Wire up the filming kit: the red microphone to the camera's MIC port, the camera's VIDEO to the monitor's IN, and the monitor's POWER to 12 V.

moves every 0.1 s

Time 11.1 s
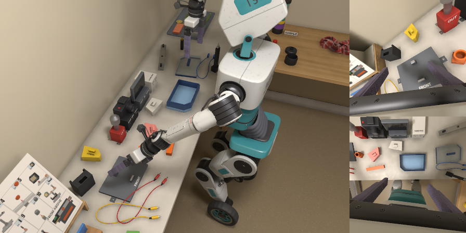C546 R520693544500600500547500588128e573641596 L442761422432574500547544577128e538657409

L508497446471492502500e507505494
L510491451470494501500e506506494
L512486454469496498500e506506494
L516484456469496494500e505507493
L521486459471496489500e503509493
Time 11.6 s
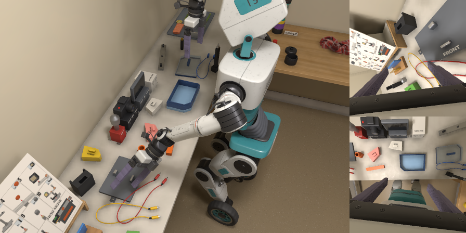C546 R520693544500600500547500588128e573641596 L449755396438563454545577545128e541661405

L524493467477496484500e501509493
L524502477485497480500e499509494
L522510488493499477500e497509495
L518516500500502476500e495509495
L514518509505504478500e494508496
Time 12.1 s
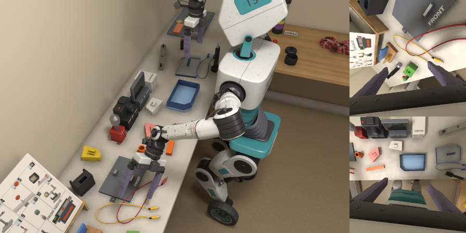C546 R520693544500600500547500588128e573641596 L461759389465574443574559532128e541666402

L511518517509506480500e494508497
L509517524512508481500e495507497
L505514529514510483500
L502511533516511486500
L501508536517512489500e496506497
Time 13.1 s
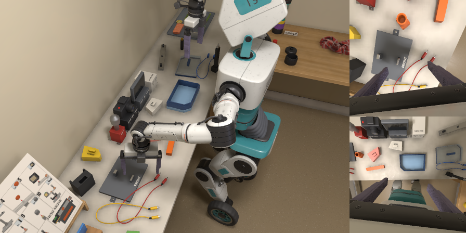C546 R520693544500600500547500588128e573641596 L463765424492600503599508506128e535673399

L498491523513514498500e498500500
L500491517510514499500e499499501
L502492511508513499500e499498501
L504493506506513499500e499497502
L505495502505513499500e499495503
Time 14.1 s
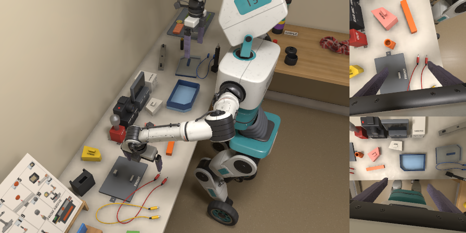C546 R520693544500600500547500588128e573641596 L468759428505597524592504462128e534669402

L509498491500509498500e500494504
L508498492500508498500e500494503
L507498492500507499500e500494503
L507498493500506499500e500495503
L506498494499505498500e500496503
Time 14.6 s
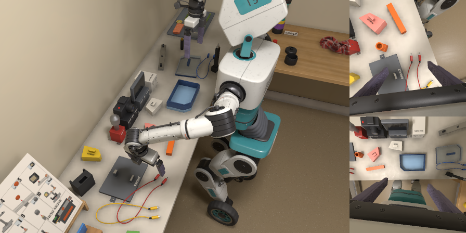C546 R520693544500600500547500588128e573641596 L472758424511597523586502450128e534665403

L505498495499505498500e499497503
L504498496500504499500e500497502
L504499497500503499500e500498501
L503500497e500498501
L501500498500501500500e500499501
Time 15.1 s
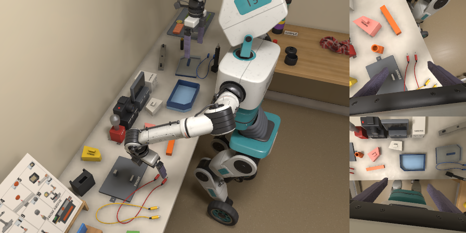C546 R520693544500600500547500588128e573641596 L474757422515597521583500445128e534664404

hold
hold
L501508502500500500460
L503517504500500500460
L504525506500500500460
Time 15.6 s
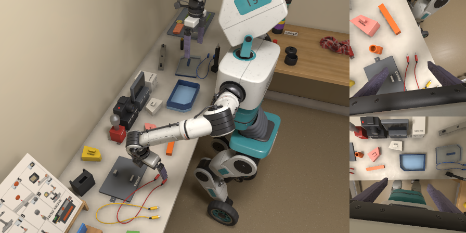C546 R520693544500600500547500588128e573641596 L475762423514597521583500444128e534665404

L505530507e493507498
L506533508500500500460e491508498
L506533508500500500460e490510497
L505531507500500500460e490510497
L504527506500500500469e491509498
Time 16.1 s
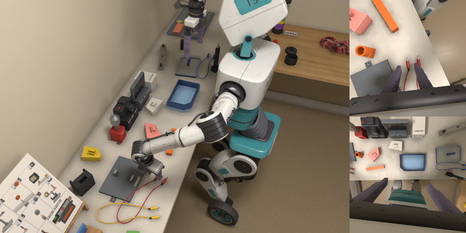C546 R520693544500600500547500588128e573641596 L478780427515596522583500444032e529670402

L503523505e492508499
L503518504
L502509502500500501500
hold
hold
hold
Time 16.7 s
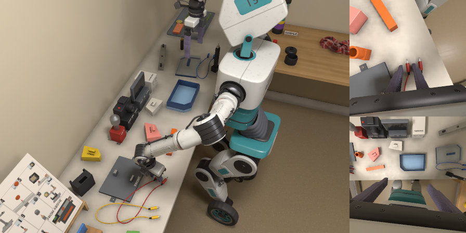C546 R520693544500600500547500588128e573641596 L479785428514597521583500444030e526673402

L500502500500500499470
hold
hold
hold
L502502500
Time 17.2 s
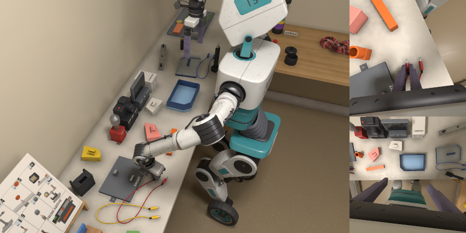C546 R520693544500600500547500588128e573641596 L478785428514597521583500444011e526673402

L502502500501500500500
hold
hold
L501493499500498499500
L501482498500496499500
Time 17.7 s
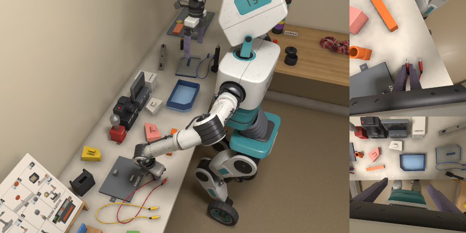C546 R520693544500600500547500588128e573641596 L479784428514596522584500445010e527672402

L498466498500493500500
L497455500500489500500
L495447504500484500500e521473511
L493443509500480500500e524481506
L489445518500474499500e524497497
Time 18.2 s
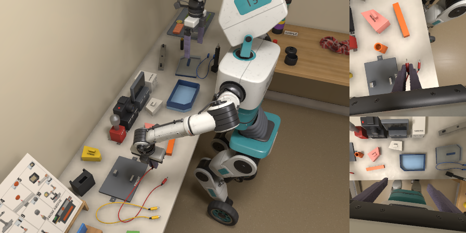C546 R520693544500600500547500588128e572641596 L476759430508597524595500468010e538661405

L486452527501469499500e518506493
L481465537501467500500e504504497
L476477545500466500500e490500501
L473489551501466500500
L471499553501466500500e471488516
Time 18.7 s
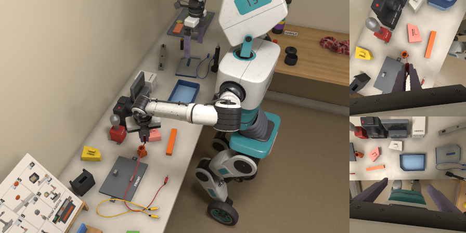C546 R520693544500600500547500588128e573641596 L465742451493597524596500529011e538660406

L472508551501465500500e465486523
L473516548501465501500e463489525
L476528540501466501500e461491529
L479539532501468501500e458498529
L482543524501473501500e459509522
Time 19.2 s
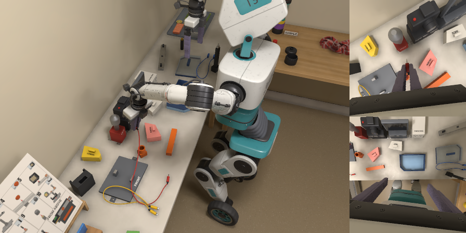C546 R520693544500600500547500588128e573641596 L451754475480597514559501581011e516655421

L484542517501478501500e464513519
L486538510501484501500e470515515
L488532506501489501500e476513513
L490526503501493500500
L492520502501495500500e486510508
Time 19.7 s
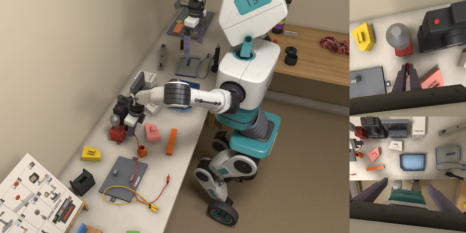C546 R520693544500600500547500588128e573641596 L444773480476597509534500594011e500662430

L496511501e492507503
Le498502500
L500500500
hold
hold
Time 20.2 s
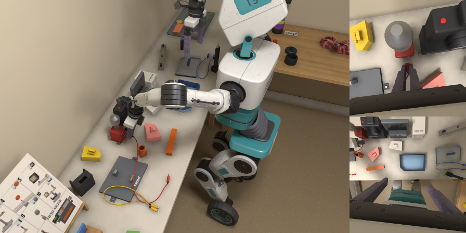C546 R520693544500600500547500588128e573641596 L443776481476597509532499595011e498663431

L498501499499499500500
L497501499
L496501501
L494501502
L493500502
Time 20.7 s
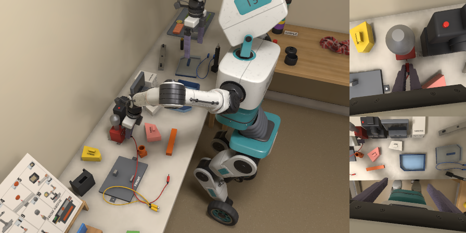C546 R520693544500600500547500588128e573641596 L441776481476597508532500595011e496664432

L492500503500500501500
L490500503
L488500503
L488500503501500502500
L485500504
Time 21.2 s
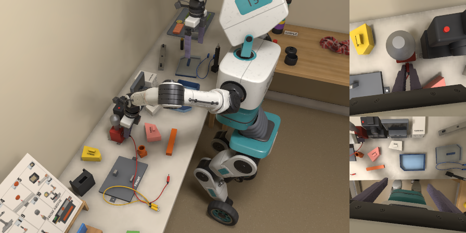C546 R521693544500600500547500588128e573641596 L439776482477597507531500595010e495665433

hold
hold
hold
hold
L493500501
L497500500500500502500
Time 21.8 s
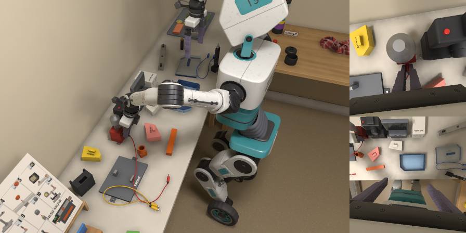C546 R521693544500600500547500588128e573641596 L438776482476597508532500595010e495665433

L499500499500500501500
L501500499
hold
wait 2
L501500499500500500519
hold
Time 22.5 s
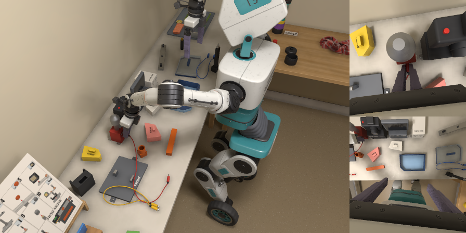C546 R520693544500600500547500588128e573641596 L438776482475597508532500595010e495665433

hold
hold
hold
hold
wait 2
L502491500500501500500
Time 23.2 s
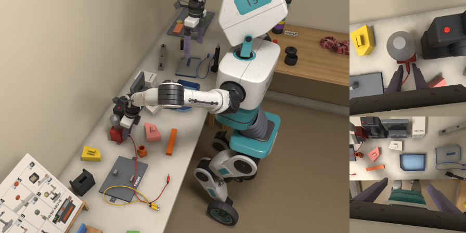C546 R520693544500600500547500588128e573641596 L439776482476597508532500595029e495665433

L506481498500504500500
L511471493500508500500
L517467486499512499500
L525475474499518499500e535504460
L532488464500523500500e544502461
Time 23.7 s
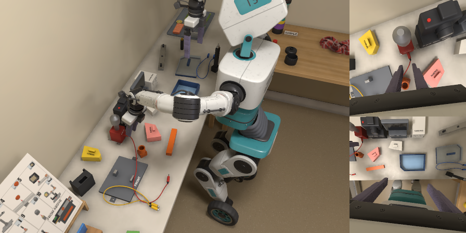C546 R520693544500600500547500588128e572641596 L448762473478597513553501584029e508664418

L534496460500524500500e546503466
L533499459499523499500e545507470
L535501458499524499500e546506475
L538501455499526499500e549504480
L539500452499527499500e549503486
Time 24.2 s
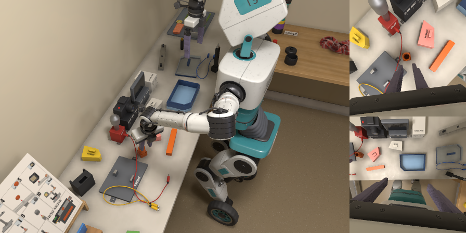C546 R520693544500600500547500588128e572641596 L468761450486597522586500551029e535667402

L540501450499527499500e547504490
L539501450499527499500e543506493
L539501450499527499500e538506496
L535506456499525499500
L527516466499521499500
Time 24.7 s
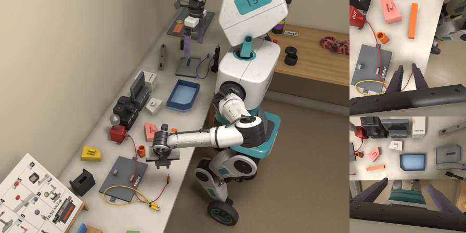C546 R520693544500600500547500588128e572641596 L488763426499596526600500504029e558671398

L517523478499515499500
L507524489499509500500
L502517496499505500500
L501507499
hold
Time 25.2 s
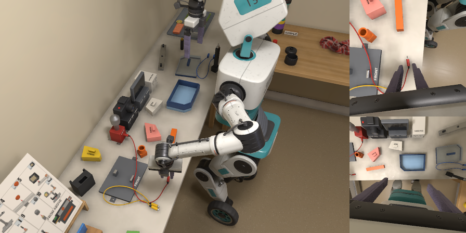C546 R520693544500600500547500588128e573641596 L491772422502597526600500491029e557675397

hold
hold
L500508501
L500516503500499500500
L501522505
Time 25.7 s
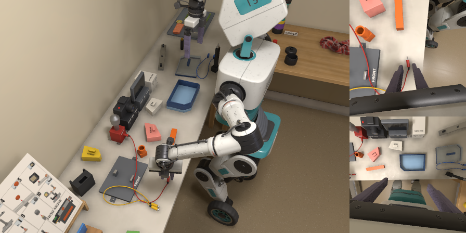C546 R520693544500600500547500588128e573641596 L491777422502597526600500492029e556676396

L501524506
L501522506
L500517504
L500510502
hold
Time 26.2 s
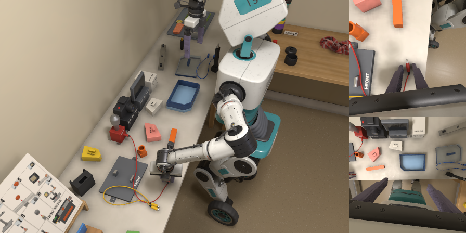C546 R520693544500600500547500588128e573641596 L491785425502597526600500492029e551678395

hold
L500501500500500500471
hold
hold
hold
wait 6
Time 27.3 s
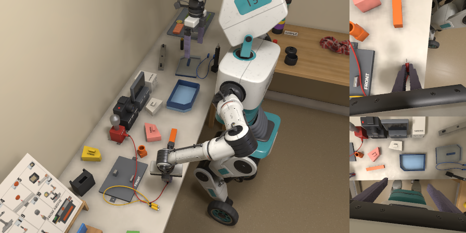C546 R520693544500600500547500588128e573641596 L492785425502597526600500492010e551678395

R502503508500503500460 L499491499500499500500
R505508518500506500460 L499480499500497500500
R509512530500509500460 L500465499500495500500
R512516540500512500500e522504531 L499455502500493500500
R514520548500515500460e528506536 L499450514500489500500
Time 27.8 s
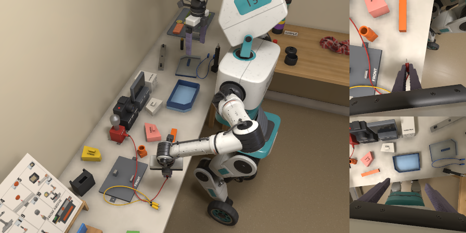C546 R524699557500600500558500581103e579642607 L491771425500597525600500499010e558674397

R516522553500516500460e531510538 L499451528501485500500
R516522556500517500460e533514537 L498462543501482499500e510496504
R516522556500517500461e533517534 L495473553501480499500e498515492
R516522554500517500500e533519531 L490482557501479500500e483514490
R516523555500518500500e532521528 L486487557501479500500e468494500
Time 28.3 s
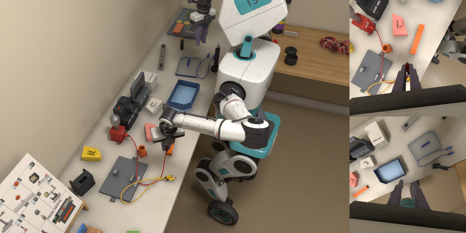C546 R533711587499600499581502558030e597651627 L488752448491597523594500533010e559673398

R516523556501517500500e529527528 L483491558501479500500e455483508
R516522555501517500500e526533528 L481494558501480500500e446484511
R514521550501516500500 L481497553501482500500e444488515
R513519545501514500500 L481499547501483500500e448488520
R512517542501513500500 L480502543502483501500e451489525
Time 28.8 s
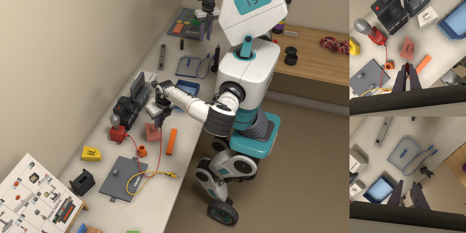C546 R541723615498600499595502530030e612667641 L479749477484597518576501564010e531664406

R512516542500513500500 L479504541502483501500
R512516542500513500500e516529512 L478506540501484500500
R513519546501514500500 L473514539501483500500e459480551
R515522552501516500500 L467524539501481501500e452497549
R516522554501517500500 L467531533501482501500e451515539
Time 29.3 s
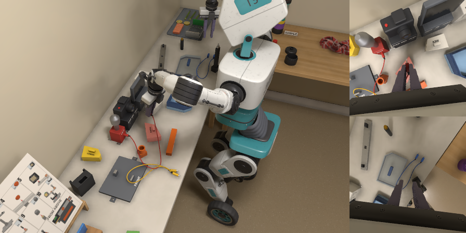C546 R548734641497600500600503503030e623682646 L465755499478597512551501586010e506656430

R516522555501517500500 L470535524501485500500e458526528
R515521551501516500500e509523503 L475534515501489501500e467529517
R513519546501514500500 L481531509501492501500e476525512
R509517534501511500500 L486527504501495501500e484516511
R505515519501507500500 L490522502501497500500
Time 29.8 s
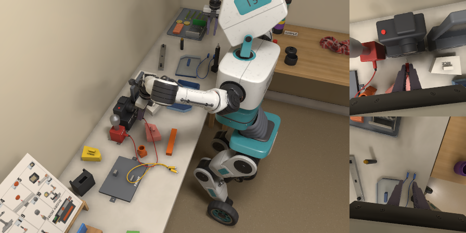C546 R555745667497600500597503475030e628692647 L453773508476597508534500594010e489668441

R502510509501503500500 L494514501500498500500
R500504503
hold
hold
hold
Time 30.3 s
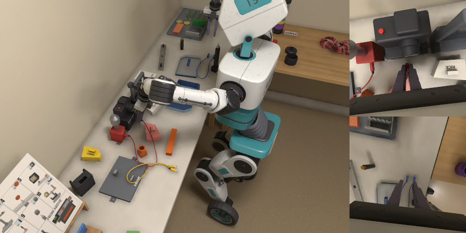C546 R556748669497600501596503473030e629693648 L452776508476597508532500595010e487669443

hold
L499500501
L497500501501499500500
L497500501
L496500501500500500500
L494500503
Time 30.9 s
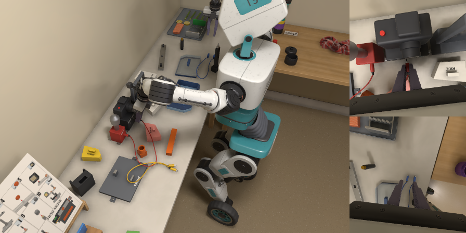C546 R556748669497600501596503473030e629693648 L451776508476597508531500595010e487670443

L493500503500500501500
L491500503
L488500504
L488500504501500502500
L486500504
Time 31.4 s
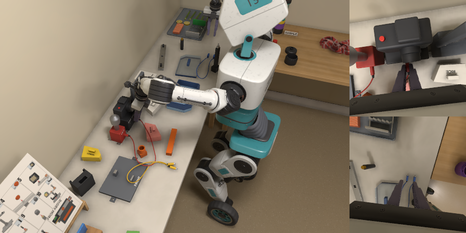C546 R556747669497600501596503473030e629693648 L449776509477597508531500595010e486670445

L486500504
hold
hold
L491500503
L494500502
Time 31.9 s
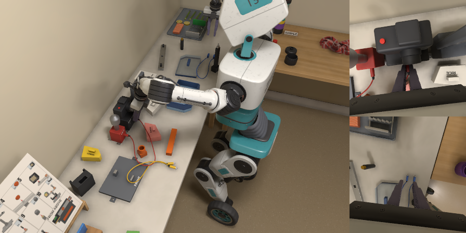C546 R556747669497600501596503473030e629693648 L448776510476597508532500595010e486671445

L497500500500500501500
L499500500
L501500500
hold
hold
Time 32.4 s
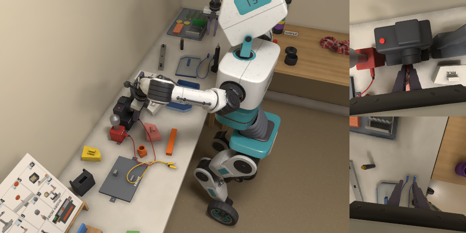C546 R556748669497600501596503473030e629693648 L448776510476597508532500595010e486670445

hold
L501500499
L501500499500500500520
hold
hold
hold
L500500500
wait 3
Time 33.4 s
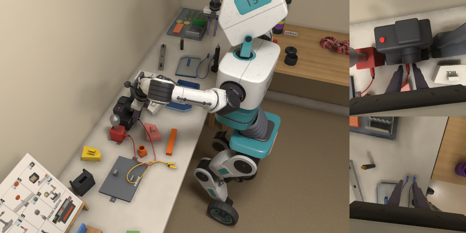C546 R556748669497600501596503473030e629693648 L448776509476597508532500595030e486670445

L502492499500499499500
L505483498500498498500
L510473495499497497500
L516467491498494495500
L525468485498491492500
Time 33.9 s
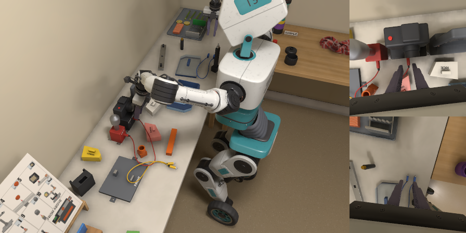C546 R556748669497600501596503473030e629693648 L452765507480598506526500597030e491666441

L532474478498488490500
L533482476498487489500
L530488478498488489500
L524492483498490491500
L516495488499493494500
